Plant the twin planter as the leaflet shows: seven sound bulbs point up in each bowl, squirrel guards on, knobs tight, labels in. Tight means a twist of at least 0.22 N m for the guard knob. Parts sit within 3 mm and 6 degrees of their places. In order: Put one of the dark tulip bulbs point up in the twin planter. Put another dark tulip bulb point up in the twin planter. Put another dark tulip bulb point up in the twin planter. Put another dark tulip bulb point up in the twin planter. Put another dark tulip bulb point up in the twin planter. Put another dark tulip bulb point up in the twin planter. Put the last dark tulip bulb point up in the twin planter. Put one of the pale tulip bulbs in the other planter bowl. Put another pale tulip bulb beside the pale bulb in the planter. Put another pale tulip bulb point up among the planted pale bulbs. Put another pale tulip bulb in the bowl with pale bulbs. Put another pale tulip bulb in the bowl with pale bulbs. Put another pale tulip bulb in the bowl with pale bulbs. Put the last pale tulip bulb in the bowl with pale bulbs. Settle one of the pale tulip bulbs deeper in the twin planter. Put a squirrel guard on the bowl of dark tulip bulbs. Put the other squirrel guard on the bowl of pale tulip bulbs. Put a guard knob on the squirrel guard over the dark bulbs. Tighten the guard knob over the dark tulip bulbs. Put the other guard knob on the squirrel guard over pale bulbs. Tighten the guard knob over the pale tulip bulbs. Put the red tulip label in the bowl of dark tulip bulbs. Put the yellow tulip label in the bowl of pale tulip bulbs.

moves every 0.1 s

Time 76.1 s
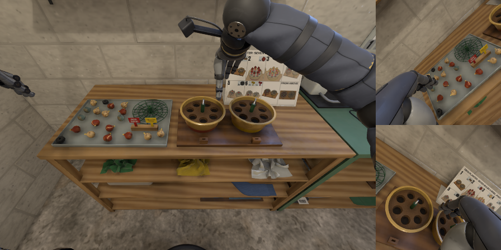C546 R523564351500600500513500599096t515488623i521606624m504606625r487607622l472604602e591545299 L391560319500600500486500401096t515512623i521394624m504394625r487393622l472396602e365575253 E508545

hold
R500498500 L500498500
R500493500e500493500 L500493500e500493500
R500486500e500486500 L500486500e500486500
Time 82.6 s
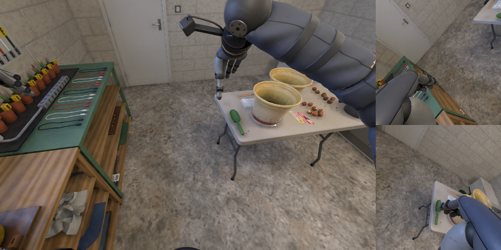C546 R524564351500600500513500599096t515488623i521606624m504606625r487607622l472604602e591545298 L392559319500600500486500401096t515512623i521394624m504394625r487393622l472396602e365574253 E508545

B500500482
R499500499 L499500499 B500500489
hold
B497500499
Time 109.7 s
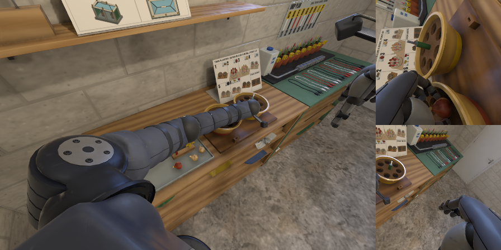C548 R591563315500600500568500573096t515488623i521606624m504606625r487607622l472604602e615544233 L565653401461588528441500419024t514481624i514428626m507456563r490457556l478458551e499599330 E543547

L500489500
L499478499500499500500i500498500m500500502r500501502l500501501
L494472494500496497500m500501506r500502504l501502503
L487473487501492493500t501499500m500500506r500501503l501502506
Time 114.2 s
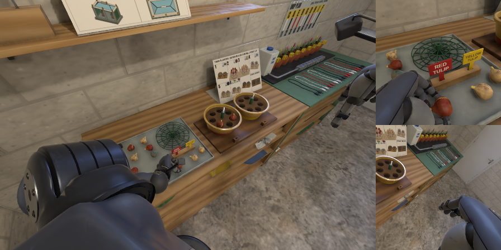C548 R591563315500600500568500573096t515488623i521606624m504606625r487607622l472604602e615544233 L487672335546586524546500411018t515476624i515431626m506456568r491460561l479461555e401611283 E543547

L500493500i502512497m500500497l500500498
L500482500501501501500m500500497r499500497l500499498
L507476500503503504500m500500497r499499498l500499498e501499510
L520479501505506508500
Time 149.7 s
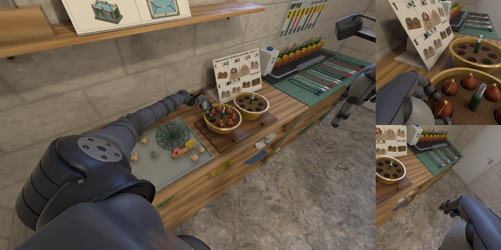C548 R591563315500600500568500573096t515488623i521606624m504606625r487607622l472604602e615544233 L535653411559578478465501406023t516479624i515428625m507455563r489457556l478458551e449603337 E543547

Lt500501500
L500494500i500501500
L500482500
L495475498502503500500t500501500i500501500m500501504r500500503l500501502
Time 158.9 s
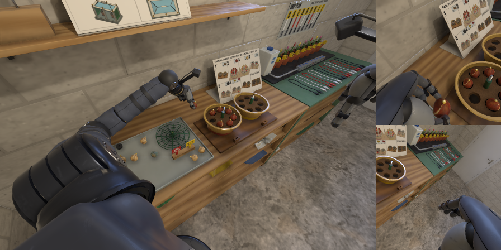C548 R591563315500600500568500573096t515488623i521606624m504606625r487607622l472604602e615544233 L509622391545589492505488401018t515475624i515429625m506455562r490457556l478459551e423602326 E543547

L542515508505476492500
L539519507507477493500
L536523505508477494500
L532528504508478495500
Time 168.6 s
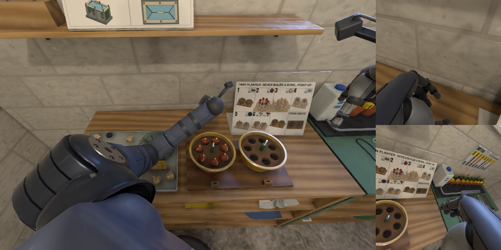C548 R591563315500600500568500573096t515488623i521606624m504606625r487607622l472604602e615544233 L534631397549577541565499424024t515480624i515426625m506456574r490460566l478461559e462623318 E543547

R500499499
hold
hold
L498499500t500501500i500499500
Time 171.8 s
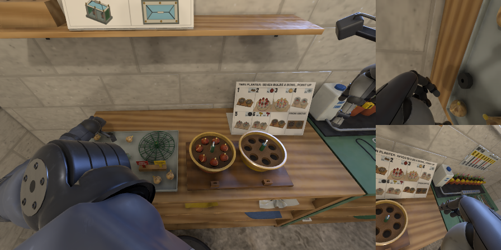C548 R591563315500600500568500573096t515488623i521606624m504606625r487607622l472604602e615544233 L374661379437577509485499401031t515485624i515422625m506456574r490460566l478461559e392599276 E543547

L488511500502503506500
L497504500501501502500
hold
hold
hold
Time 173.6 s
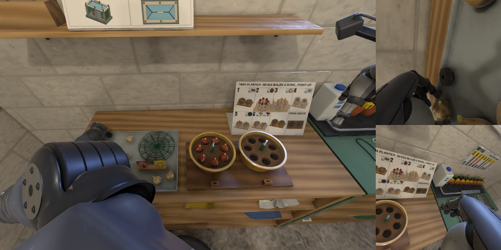C548 R591563315500600500568500573096t515488623i521606624m504606625r487607622l472604602e615544233 L372672380434575511483500401023t515479624i515426625m506456574r490460566l478461559e396606276 E543547

Lt500496500i500505500
Lt500496500i500505500
Lt500496500i500505500
Lt500499500i500502500
Lt500495499i501505499m500500499r500500499
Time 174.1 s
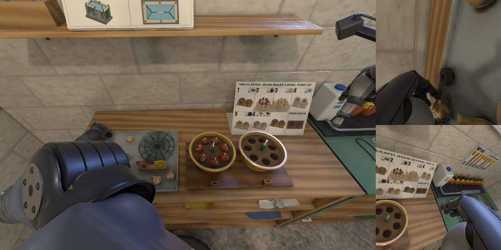C548 R591563315500600500568500573096t515488623i521606624m504606625r487607622l472604602e615544233 L372672380434575512483500401018t515476625i515430626m506456574r490460566l478461559e396606276 E543547

Lt501491498i502509498m500500497r500500497l501500497
Lt501489497i502511497
Lm500500497r500500497
L500498500t501488497i501512497m500500497r500500497l501500498
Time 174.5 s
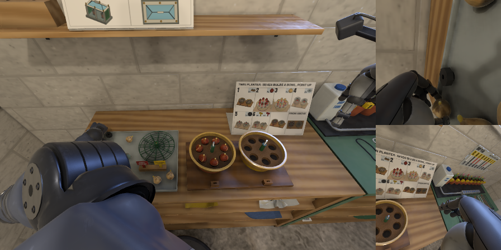C548 R591563315500600500568500573096t515488623i521606624m504606625r487607622l472604602e615544233 L372672380434575512483500401016t515475624i516432625m507456571r490460563l479461557e396606276 E543547

L501487500m500500497l501500498
L504475501499500498500m500500497r500500497l500500498
L514467503496500494500
L527464506494500489500m500500497r500499497l500500498e486474510
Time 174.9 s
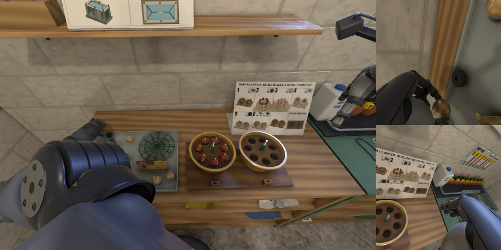C548 R591563315500600500568500573096t515488623i521606624m504606625r487607622l472604602e615544233 L375663380437577510483499402016t515475624i515432625m507456567r490460559l479461554e392600276 E543547

L542466508492501486500e493485514
L552470508491500485500m500500497l500499498e503501516
L558474508491500484500e506506520
L560477506492500484500m500499498r499499499
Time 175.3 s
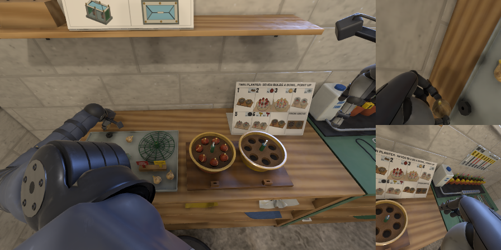C548 R591563315500600500568500573096t515488623i521606624m504606625r487607622l472604602e615544233 L396650383455589500481491402016t515475624i515432625m507456564r490459557l478460552e392597283 E543547

L561480504492501485500
L561482502493501486500r500499499l500499499
L561484500493501486500
L562485499494501487500
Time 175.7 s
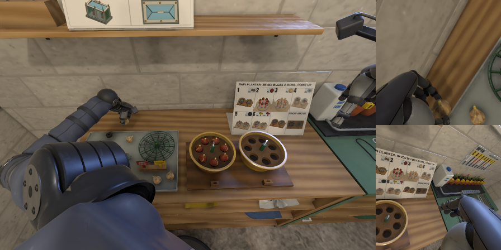C548 R591563315500600500568500573096t515488623i521606624m504606625r487607622l472604602e615544233 L423643384475596491477485404016t515475624i515432625m507455563r490458556l478459551e394597293 E543547

L562486498495501487500r499499499
L562487497495502487500e510498524
L561489496495502488500e511497525
L562490495496502488500e512498525
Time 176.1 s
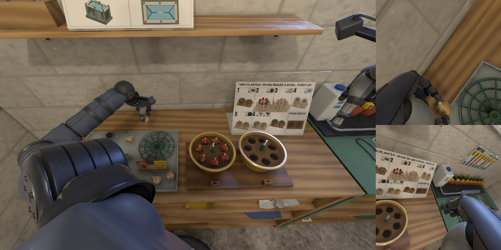C548 R591563315500600500568500573096t515488623i521606624m504606625r487607622l472604602e615544233 L450637382492598484472483406016t515474624i515432625m507455563r489458556l478459551e399597304 E543547

L562491494496502488500
L562492493497503488500
L562493493498503489500
L561494492498503489500
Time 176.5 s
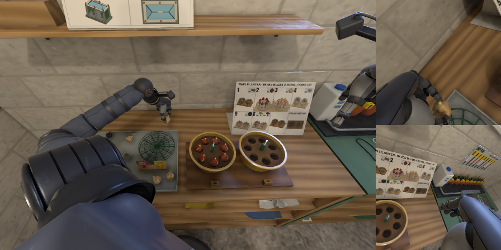C548 R591563315500600500568500573096t515488623i521606624m504606625r487607622l472604602e615544233 L478634379507598479465483408016t515474624i515432625m507455563r489458556l478459551e406597314 E543547

L559495492498503490500
L558496491498503490500
L560497491499504490500
L562498490499504491500
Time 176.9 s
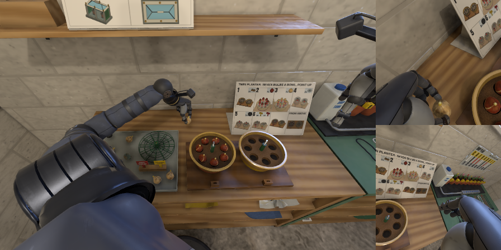C548 R591563315500600500568500573096t515488623i521606624m504606625r487607622l472604602e615544233 L503632375519595476458486410016t515474624i515432625m507455563r489458556l478459551e418602322 E543547

L563499490499504491500
L563500489499505491500
L563502488500505491500
L563503488500505491500
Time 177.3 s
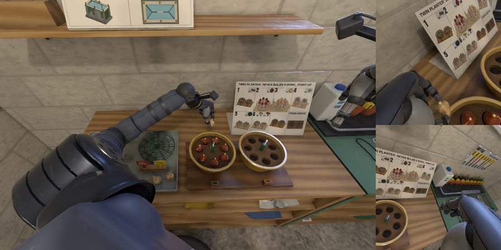C548 R591563314500600500568500573096t515488623i521606624m504606625r487607622l472604602e615544233 L530632370529592473451490414016t515474624i515432625m507455563r489458556l478459551e436611326 E543547

L563505488500506491500
L563507489500506492500
L562511489500507492500
L560514489501507492500
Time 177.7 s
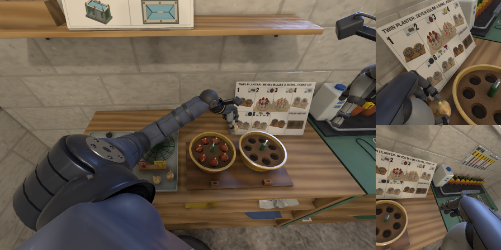C548 R591563315500600500568500573096t515488623i521606624m504606625r487607622l472604602e615544233 L558635365536588469441495419016t515474624i515432625m507455562r489458556l478459551e457616326 E543547

L554519490501507493500
L545523492500506494500
L531525495499505494500
L518524498499503495500
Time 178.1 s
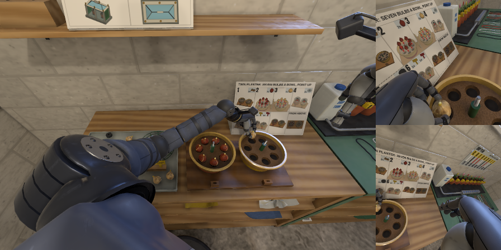C548 R591563315500600500568500573096t515488623i521606624m504606625r487607622l472604602e615544233 L577644362541584464434500425016t515474624i515432625m507455562r489458556l478459551e471618324 E543547

L507516499500501497500
L501507500
hold
hold
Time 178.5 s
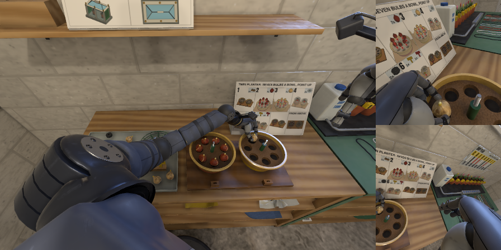C548 R591563315500600500568500573096t515488623i521606624m504606625r487607622l472604602e615544233 L580648362542583464433502426016t515474624i515432625m507455562r489458556l478459551e473619322 E543547

hold
hold
L500505501497500502500
L500509502495500504500
L500510501496501503500
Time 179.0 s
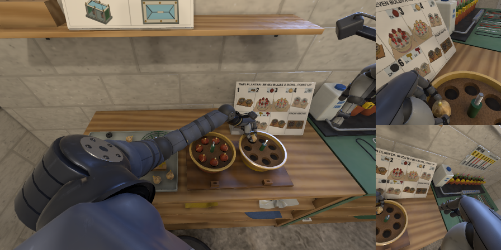C548 R591563315500600500568500573096t515488623i521606624m504606625r487607622l472604602e615544233 L580650362540583461433497426016t515474624i515432625m507455562r489458556l478459551e475619323 E543547

L500509501
L500506500500500501500
hold
hold
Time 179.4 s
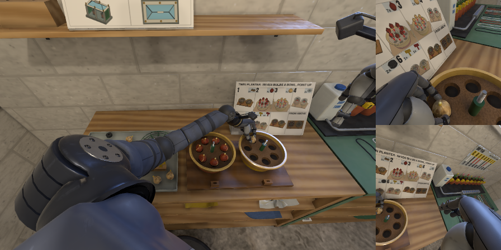C548 R591563315500600500568500573096t515488623i521606624m504606625r487607622l472604602e615544233 L580652362539583459432495426016t515474624i515432625m507455562r489458556l478459551e476618323 E543547

hold
Lt502492498i501508498
Lt500497500i500503500
Lt500501500i500499500
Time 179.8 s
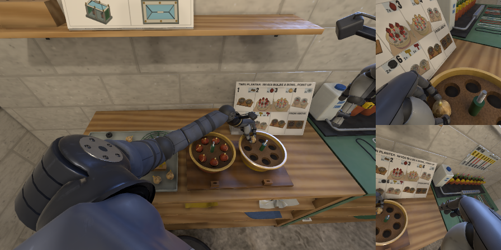C548 R591563315500600500568500573096t515488623i521606624m504606625r487607622l472604602e615544233 L580652362539583460432496426016t516475624i515432625m507455562r489458556l478459551e476618323 E543547

Lt499502500i500498500
Lt499503500i500497500
Lt500503500i500497500
Lt500502500
Li500497500
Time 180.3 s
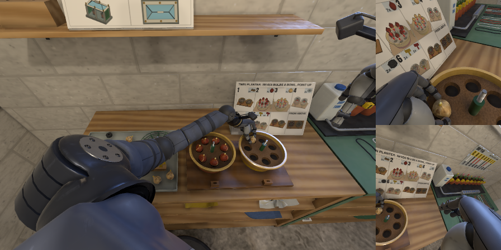C548 R591563315500600500568500573096t515488623i521606624m504606625r487607622l472604602e615544233 L580652362539583459432495426022t515479624i515429625m507455562r489458556l478459551e476618323 E543547

L500498500i500497500
L500489500
L499478501500499500500m500501503r500501502l500501501
L490474503502496503500t500501500m500501507r500502506l501503503
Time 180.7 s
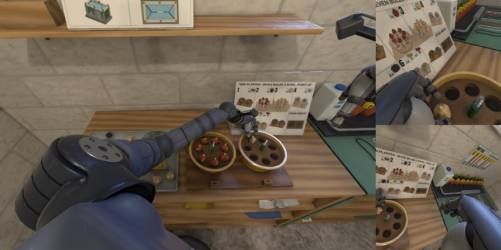C548 R591563314500600500568500573096t515488623i521606624m504606625r487607622l472604602e615544233 L579646362539583460434495425023t515479624i515427625m507456564r490458557l478459552e475618324 E543547

L478477505504492507500m500502507r500501505l501502505
L463482507504489511500m500500506
L451486510504487513500m500500505r500500502
L444490510504487514500r500500502l500500502
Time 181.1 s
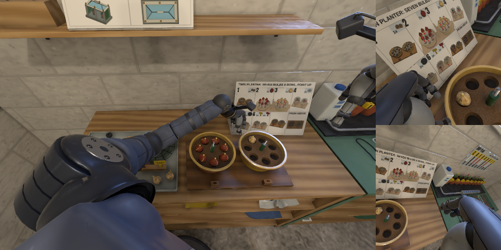C548 R591563315500600500568500573096t515488623i521606624m504606625r487607622l472604602e615544233 L562639366530591472448491415023t515480624i515427625m507457573r490459562l478461556e465617326 E543547

L442494509504487514500
L441497508504487515500r500500502l501500502
L441499506503487515500m500500501r500500502l501500502
L440502505503487515500
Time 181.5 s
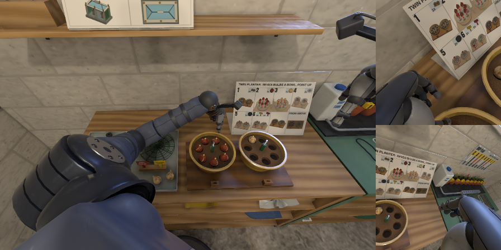C548 R591563315500600500568500573096t515488623i521606624m504606625r487607622l472604602e615544233 L536638370515597482469488406023t515480624i515427625m507457574r490459564l479461559e450614327 E543547

L440504504503488515500r500500502l500500501
L440506503502488515500l500500501
L440507502502488515500r500501501
L441509501502488516500
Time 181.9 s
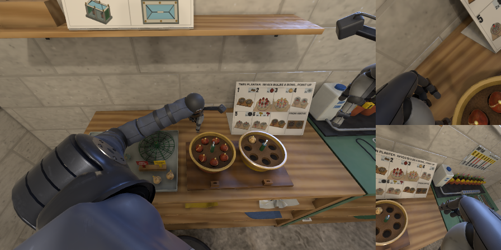C548 R591563315500600500568500573096t515488623i521606624m504606625r487607622l472604602e615544233 L510641371497599488489487401023t515480624i515427625m507457574r490460566l478461560e436610326 E543547

L441509502501487516500
L441510502501487515500
L441511501500488515500
L441512501500488516500
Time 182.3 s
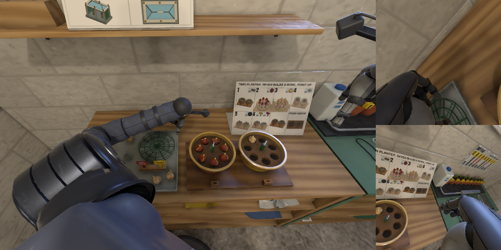C548 R591563315500600500568500573096t515488623i521606624m504606625r487607622l472604602e615544233 L484645372478597486510488401023t515480624i515427625m507457574r490460566l478461560e423605324 E543547

L441513502500487516500
L441513502499487515500e479483496
L441513503498487515500e481483497
L442513504498487515500e485486497
